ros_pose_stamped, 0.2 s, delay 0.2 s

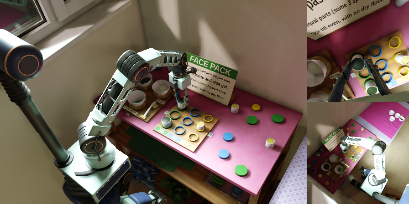R 535 -84 58, 0 -1 -100, -17 -98 1, 47. Base. Camera -272 -727 1146, 47 51 -72, 62 -77 -13
pose: {position: {x: 0.5351, y: -0.0835, z: 0.0580}, orientation: {x: 0.996, y: -0.087, z: 0.001, w: 0.005}}
gripper: {position: 0.0466}
base: {forward: 0.0000, left: 0.0000, turn_left: 0.000}

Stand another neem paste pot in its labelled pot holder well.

pose: {position: {x: 0.5357, y: -0.0824, z: 0.0409}, orientation: {x: 0.996, y: -0.087, z: 0.001, w: 0.005}}
gripper: {position: 0.0420}
base: {forward: 0.0000, left: -0.0001, turn_left: 0.000}
